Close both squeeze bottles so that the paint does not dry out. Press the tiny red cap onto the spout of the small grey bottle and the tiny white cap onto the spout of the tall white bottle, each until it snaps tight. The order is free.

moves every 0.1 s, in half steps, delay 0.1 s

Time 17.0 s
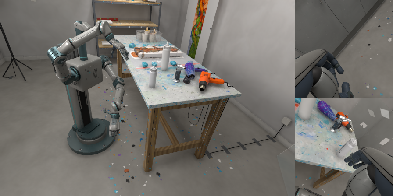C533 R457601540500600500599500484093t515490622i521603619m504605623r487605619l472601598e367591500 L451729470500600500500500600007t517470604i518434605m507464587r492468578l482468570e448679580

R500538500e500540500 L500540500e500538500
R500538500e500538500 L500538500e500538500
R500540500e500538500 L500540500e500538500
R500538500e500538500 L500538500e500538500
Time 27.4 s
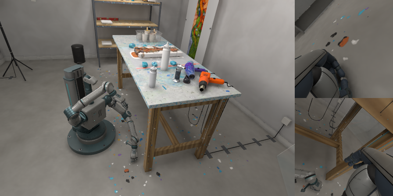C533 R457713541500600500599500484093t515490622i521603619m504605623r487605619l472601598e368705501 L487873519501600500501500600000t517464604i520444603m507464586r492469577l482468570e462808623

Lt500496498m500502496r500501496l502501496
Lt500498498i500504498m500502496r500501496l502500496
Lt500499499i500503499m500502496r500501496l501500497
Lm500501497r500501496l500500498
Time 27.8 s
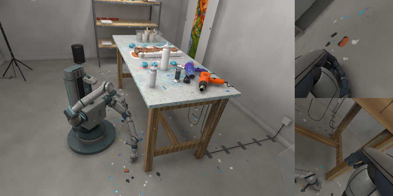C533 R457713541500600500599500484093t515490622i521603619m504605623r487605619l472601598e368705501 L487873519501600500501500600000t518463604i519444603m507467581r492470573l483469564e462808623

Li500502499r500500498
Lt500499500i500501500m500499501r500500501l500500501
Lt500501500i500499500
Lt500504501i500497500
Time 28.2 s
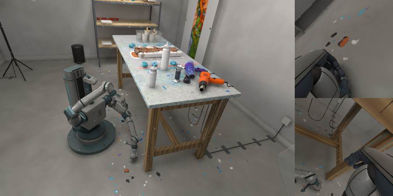C533 R457713541500600500599500484093t515490622i521603619m504605623r487605619l472601598e368705501 L487873519501600500501500600000t518463604i519444604m507467579r492470572l483469563e462808623

Lt500506500i500495501m500500501
Lt500508500i499490502m500499503r500499503l500499502
Lt500505501i498492501
Lt500502500m500498505r499499503l500500502
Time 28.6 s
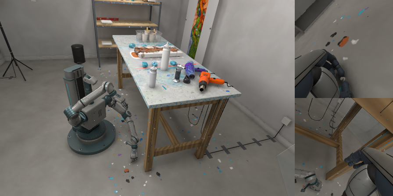C533 R457713541500600500599500484093t515490622i521603619m504605623r487605619l472601598e368705501 L487873519501600500501500600001t517469604i519439605m507466581r492470573l483469564e462808623

Li499499500m500499503r499499503l500499505
Lm500499503
Lm499499502l500499502
Ll500500502
hold
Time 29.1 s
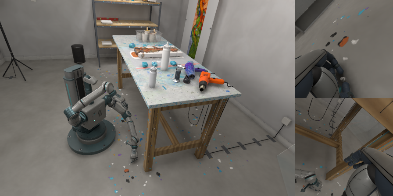C533 R457713541500600500599500484093t515490622i521603619m504605623r487605619l472601598e368705501 L487873519501600500501500600007t518471604i518434605m507465585r491469578l482468569e462808623

Lt500495500i501505499m500499501l500500502
L504500500
L507500501i501505499
Li501505499
Lt500499500i500505499
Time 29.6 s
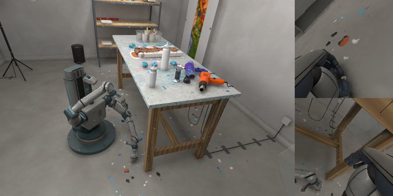C533 R457713541500600500599500484093t515490622i521603619m504605623r487605619l472601598e368705501 L488873519501600500501500600001t518467604i519438605m506464587r491468578l482468570e462808623

Lt500498500i500505499
Lt500497500i500505499
Lt500496500i501505499
Lt500500499i500501499
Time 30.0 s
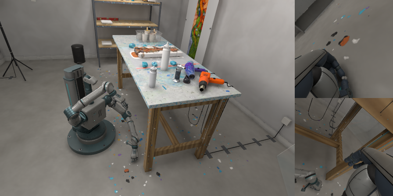C533 R457713541500600500599500484093t515490622i521603619m504605623r487605619l472601598e368705501 L488873519501600500501500600000t517464605i519444604m506464587r491468578l482468570e462808623

Lt501498497i501503498m500501497r500501497l500500499
Lt501497497m500502496r500501496l501501497
Lt501495498i501504498m500502496l501501496
Lm500502496r500501496l502501496
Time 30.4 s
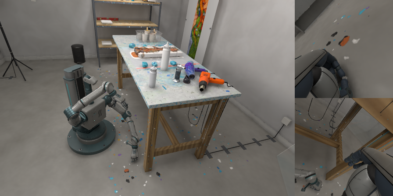C533 R457713541500600500599500484093t515490622i521603619m504605623r487605619l472601598e368705501 L488873519501600500501500600000t518464604i520445603m506464585r491469577l482468568e462808623

Li501505498m500502496r500501496l502500496
Lm500501496r500501496l501500496
Lt500496497i500505497m501501496r500501496l501500496
Lm501501496r500501496l501501496
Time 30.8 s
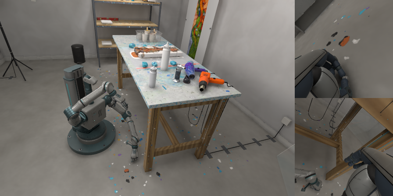C533 R457713541500600500599500484093t515490622i521603619m504605623r487605619l472601598e368705501 L488873519501600500501500600000t518463604i520445603m506467581r491470573l484469564e462807623

Lm500501496r500501496l500500497
L500502500m500501496r500501496l500500498
L500500500m500501496r500500496l500499498
L500498500m500500496r500500496
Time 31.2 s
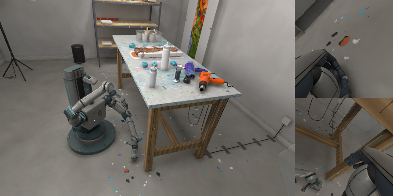C533 R457713541500600500599500484093t515490622i521603619m504605623r487605619l472601598e368705501 L488873519501600500501500600000t518463604i519445603m507468575r492471568l483470559e462807623

hold
L500496500m500500497r500500496
L500492500
L500486500
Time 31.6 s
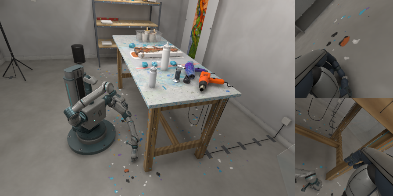C533 R457713541500600500599500484093t515490622i521603619m504605623r487605619l472601598e368705501 L488873519501600500501500600000t518463604i519445603m507468571r492471566l483469557e462807623

L500482500
L497472495
L492460486
L484446475
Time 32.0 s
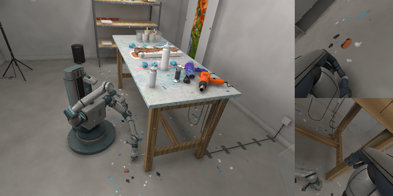C533 R457713541500600500599500484093t515490622i521603619m504605623r487605619l472601598e368705501 L488869519501600500501500600000t518463604i519445603m507468570r492471565l483469556e463806623

L471438461
L462442448
L455454440
L450466436
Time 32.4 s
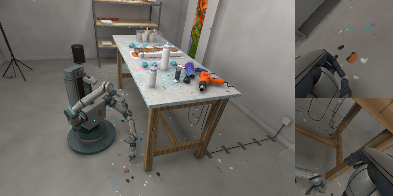C533 R457713541500600500599500484093t515490622i521603619m504605623r487605619l472601598e368705501 L482856511501600500501500600000t518463604i519445603m507468570r492471565l483469556e465802619

L449474434
L449478433
L449478433
L447478434
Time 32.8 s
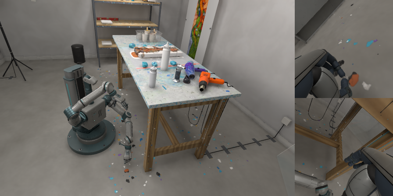C533 R457713541500600500599500484093t515490622i521603619m504605623r487605619l472601598e368705501 L471850496501600500501500600000t518463604i519445603m507468570r492471565l483469556e463799606

L446480432
L449480433
L449480434
L453482441498500501500
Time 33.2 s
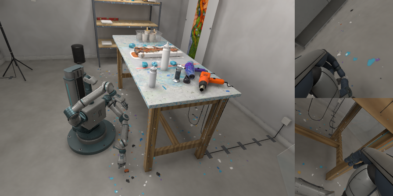C533 R457713541500600500599500484093t515490622i521603619m504605623r487605619l472601598e368705501 L460845481501600501501499600000t518463604i519445603m507468570r492471565l483469556e457796592

L459486452
L473488465500500500500
L482492476
L490496487
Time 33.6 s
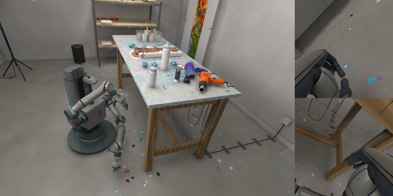C533 R457713541500600500599500484093t515490622i521603619m504605623r487605619l472601598e368705501 L451842471500600500501500600000t518463604i519445603m507468570r492471565l483469556e449792581

hold
L500500500
hold
hold
R500498500 L501496502
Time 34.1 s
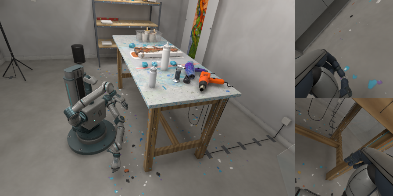C533 R457713541500600500599500484093t515490622i521603619m504605623r487605619l472601598e368705501 L450841469501600500501500600000t518463604i519445603m507468570r492471565l483469556e448791579

R500492500e500490500 L500490500e498494501
R500484500e499482498 L500484500e496486500
R500478500e499476498 L500478500e497478499
R500472500e500472500 L500474500e500472500
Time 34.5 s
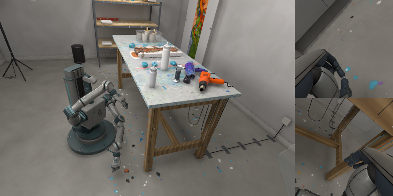C533 R457710541500600500599500484093t515490622i521603619m504605623r487605619l472601598e368703501 L450838469501600500501500600000t518463604i519445603m507468570r492471565l483469556e448789579

R500466500e500466500 L500466500e500466500
R500460500e500460500 L500460500e500460500
R500454500e501456502 L500456500e500456500
R500450500e500454504 L500450500e503454501
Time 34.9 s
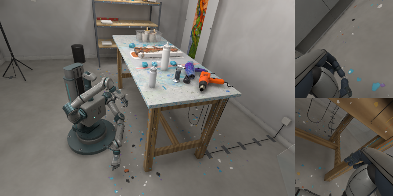C533 R457702540500600500599500484093t515490622i521603619m504605623r487605619l472601598e368695501 L450830469501600500501500600000t518463604i519445603m507468570r492471565l483469556e448782579

R500450500e500454504 L500448500e503454501
R500454500e501458502 L500454500e500458500
R500458500e500458500 L500458500e500458500
R499460503e500458500 L500460500e500458500
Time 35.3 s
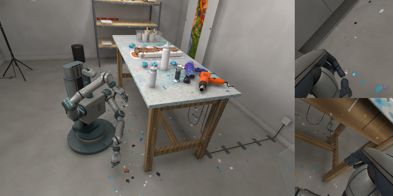C533 R457691540500600500599500484093t515490622i521603619m504605623r487605619l472601598e368686502 L450820469501600500501500600000t518463604i519445603m507468570r492471565l483469556e448772579

R500460500e500460500 L500460500e500460500
R500458500e500460500 L500458500e500460500
R500462500e500460500 L500462500e500460500
R500460500e500460500 L500460500e500460500
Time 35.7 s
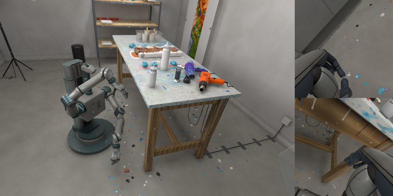C533 R457683540500600500599500484093t515490622i521603619m504605623r487605619l472601598e368677502 L450811469501600500501500600000t518463604i519445603m507468570r492471565l483469556e448763579

R500460500e500460500 L500460500e500460500
R500462500e500460500 L500462500e500460500
R500460500e500460500 L500460500e500460500
R500458500e500460500 L500458500e500460500
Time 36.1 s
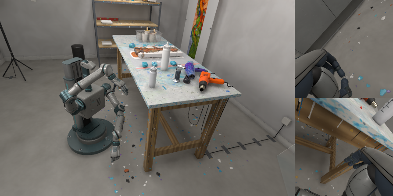C533 R457674540500600500599500484093t515490622i521603619m504605623r487605619l472601598e368668502 L450802469501600500501500600000t518463604i519445603m507468570r492471565l483469556e448754579

R500460500e500460500 L500460500e500460500
R500462500e500460500 L500462500e500460500
R500462500e499460498 L500462500e500460500
R500460500e499460498 L500460500e500460500
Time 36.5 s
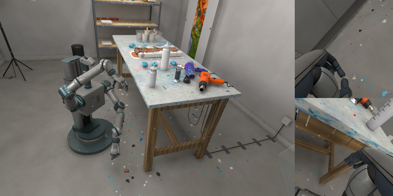C533 R457665540500600500599500484093t515490622i521603619m504605623r487605619l472601598e368659502 L450793469501600500501500600000t518463604i519445603m507468570r492471565l483469556e448745579

R500460500e500460500 L500462500e500460500
R500460500e500460500 L500460500e500460500
R500460500e500460500 L500458500e500460500
R500460500e500460500 L500458500e500460500
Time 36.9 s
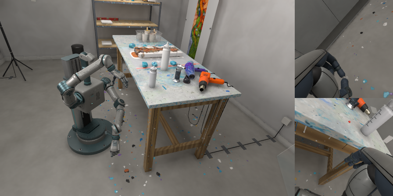C533 R457657540500600500599500484093t515490622i521603619m504605623r487605619l472601598e368650502 L450786469501600500501500600000t518463604i519445603m507468570r492471565l483469556e448737579

R500460500e500460500 L500460500e500460500
R500462500e500460500 L500462500e500462500
R500460500e500460500 L500460500e500460500
R500460500e500460500 L500460500e500460500
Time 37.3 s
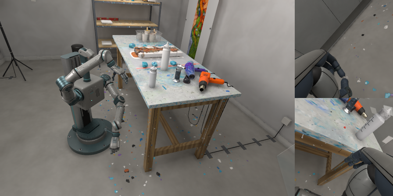C533 R457647540500600500599500484093t515490622i521603619m504605623r487605619l472601598e368641502 L450776469501600500501500600000t518463604i519445603m507468570r492471565l483469556e448728579

R500460500e500460500 L500460500e500460500
R500460500e500460500 L500460500e500460500
R500458500e500460500 L500460500e500460500
R500460500e500460500 L500460500e500460500
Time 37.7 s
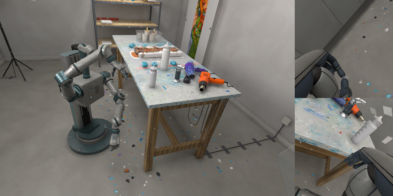C533 R457638540500600500599500484093t515490622i521603619m504605623r487605619l472601598e368632502 L450767469501600500501500600000t518463604i519445603m507468570r492471565l483469556e448719579

R500462500e500460500 L500460500e500460500
R500462500e499460498 L500462500e500460500
R500460500e500460500 L500460500e500460500
R500460500e500460500 L500460500e500460500
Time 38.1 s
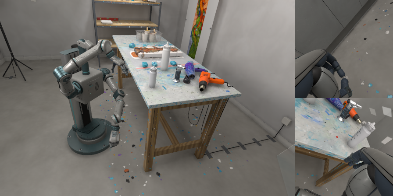C533 R457630540500600500599500484093t515490622i521603619m504605623r487605619l472601598e368624501 L450758469501600500501500600000t518463604i519445603m507468570r492471565l483469556e448710579

R500460500e500460500 L500460500e500460500
R500458500e500458500 L500460500t499496497i501504498m500499500e500458500
R500460500e500458500 L500460500e500458500
R500464500e501460497 L500462500e498460501
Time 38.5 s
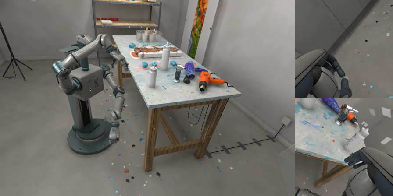C533 R457621540500600500599500484093t515490622i521603619m504605623r487605619l472601598e368615502 L450749469501600500501500600000t518463604i519445603m507468570r492471565l483469556e448701579

R500468500e500462496 L500468500e497462499
R500474500e500468496 L500474500e497468499
R500480500e499478498 L500482500e497478499
R500488500e500488500 L500488500e500488500
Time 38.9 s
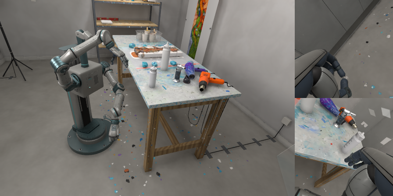C533 R457614541500600500599500484093t515490622i521603619m504605623r487605619l472601598e368606501 L450742469501600500501500600000t517463604i520445603m507467570r492471565l483469556e448693579

Re500494500
hold
hold
hold
R500494500 L500496500
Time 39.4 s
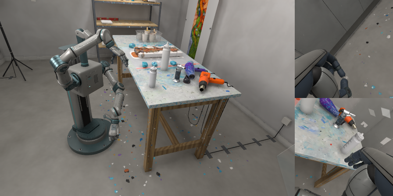C533 R457613541500600500599500484093t515490622i521603619m504605623r487605619l472601598e367605501 L450741469501600500501500600000t517463604i520445603m507467570r492471565l483469556e448691579

R500488500e501490502 L500488500e500490500
R500480500e500480500 L500480500e500480500
R500474500e499472498 L500472500e500472500
R500466500e500466500 L500466500e500466500
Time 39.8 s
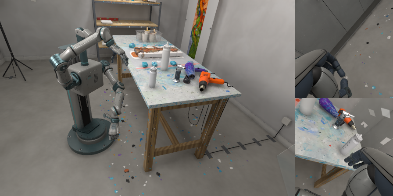C533 R457610541500600500599500484093t515490622i521603619m504605623r487605619l472601598e368603501 L450738469501600500501500600000t517463604i520445603m507467570r492471565l483469556e448689579

R500458500e501460502 L500460500e500462500
R500452500e502458503 L500452500e502458499
R500450500e500458504 L500450500e503456501
R500454500e499458503 L500454500e503458501
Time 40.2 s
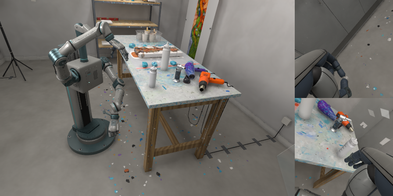C533 R457602540500600500599500484093t515490622i521603619m504605623r487605619l472601598e368594501 L450730469501600500501500600000t517463604i520445603m507467570r492471565l483469556e448681579

R500460500e500460500 L500458500e500460500
R500460500e500460500 L500460500e500460500
R500460500e500460500 L500460500e500460500
R500460500e500460500 L500462500e500460500
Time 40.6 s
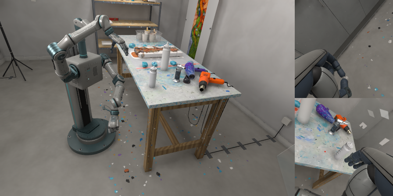C533 R457593540500600500599500484093t515490622i521603619m504605623r487605619l472601598e368585502 L450721469501600500501500600000t517463604i520445603m507467570r492471565l483469556e448672579

R500460500e500460500 L500460500e500460500
R500462500e500460500 L500460500e500460500
R500462500e500460500 L500460500t501496496e500460500
R500462500e499460498 L500462500e500460500
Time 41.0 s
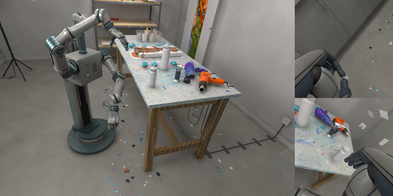C533 R457583540500600500599500484093t515490622i521603619m504605623r487605619l472601598e368577502 L450711469501600500501500600000t517463604i520445603m507467570r492471565l483469556e448663579

R500458500e500460500 L500460500e500460500
R500458500e500460500 L500460500e500460500
R501462502e500462500 L500462500e500462500
R500464500e500462500 L500462500e500462500
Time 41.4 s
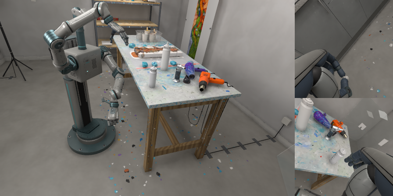C533 R457574540500600500599500484093t515490622i521603619m504605623r487605619l472601598e368568502 L450702469501600500501500600000t518462604i520444603m507467570r492471565l483469556e448654579

R500464500e499462498 L500462500e500462500
R500458500e500460500 L500458500e500460500
R500460500e500460500 L500460500e500460500
R500460500e500460500 L500460500e500460500
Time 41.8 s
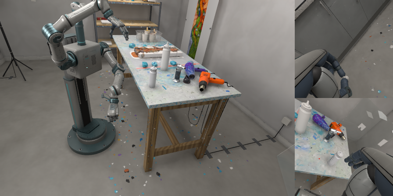C533 R457566540500600500599500484093t515490622i521603619m504605623r487605619l472601598e368559502 L450694469501600500501500600000t518462604i520444603m507467570r492471565l483469556e448646580

R500458500e500460500 L500460500e500460500
R500458500e500460500 L499460498e500460500
R500460500e500460500 L500460500e500460500
R500464500e499460498 L500462500e500460500
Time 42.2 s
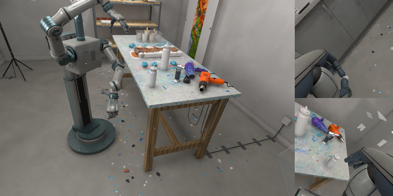C533 R457557540500600500599500484093t515490622i521603619m504605623r487605619l472601598e368550502 L450686469501600500501500600000t518462604i520444603m507467570r492471565l483469556e448637579

R500462500e499460498 L500462500e500460500
R500458500e500458500 L500458500e500458500
R500460500e500460500 L500458500e500460500
R500460500e500460500 L500460500e500460500
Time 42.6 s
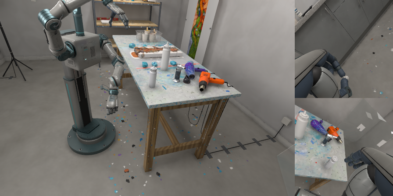C533 R457547540500600500599500484093t515490622i521603619m504605623r487605619l472601598e368541501 L450676469501600500501500600000t518462604i520444604m507467570r492471565l483469556e448628579

R500462500e499460498 L500464500e500462500
R500468500e500462496 L500468500e498464501
R500476500e499468494 L500474500e497468499
R500484500e498478497 L500484500e497478499
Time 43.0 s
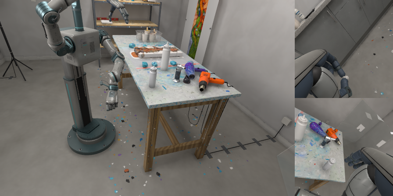C533 R457540541500600500599500484093t515490622i521603619m504605623r487605619l472601598e368533501 L450668469501600500501500600000t518462604i520444604m507467570r492471565l483469556e448619579

R499490498e500490500 L500492500
hold
hold
hold
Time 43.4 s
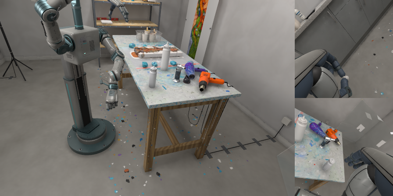C533 R457538540500600500599500484093t515490622i521603619m504605623r487605619l472601598e367530501 L450666469501600500501500600000t518462604i520444603m507467570r492471565l483469556e448617579

L501496502
L506480510
L513458523
L521432537
R501500502 L529414548
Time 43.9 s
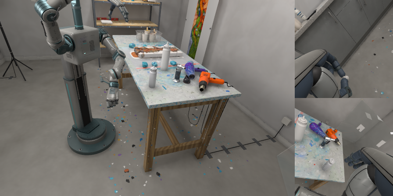C533 R457538540500600500599500484093t515490622i521603619m504605623r487605619l472601598e367530501 L451662471501600500501500600000t518462604i520444603m507467570r492471565l483469556e451616582

L531412556
L534412561
L536420565
L541426569
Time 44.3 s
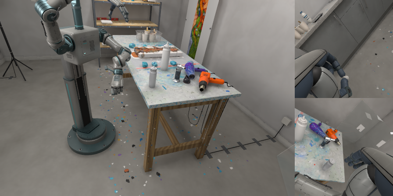C533 R457538541500600500599500484093t515490622i521603619m504605623r487605619l472601598e367530501 L457646481501600500501500600000t518462604i520444603m507467570r492471565l483469556e462611592

L545436576500496500500
L548442581500490500500
L548450586503488501500
L549458587503486501500
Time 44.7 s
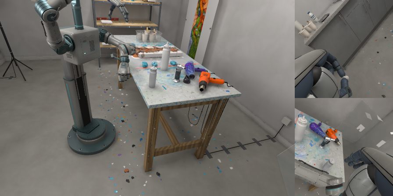C533 R457538540500600500599500484093t515490622i521603619m504605623r487605619l472601598e367530501 L467630499501600499497501600000t518462604i520444603m507467570r492471565l483469556e471606607

L552464588501486502500
L555468591501488502500
L553470590500488500500
L553470592502486499500
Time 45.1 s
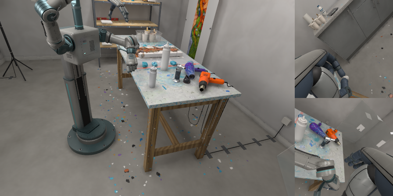C533 R457538540500600500599500484093t515490622i521603619m504605623r487605619l472601598e367530501 L477622516500600500488501599000t518462604i520444603m507467570r492471565l483469556e476604624

L554466589503486501500
L556460588501488502500
L553458583500488500500
L554456580502486499500
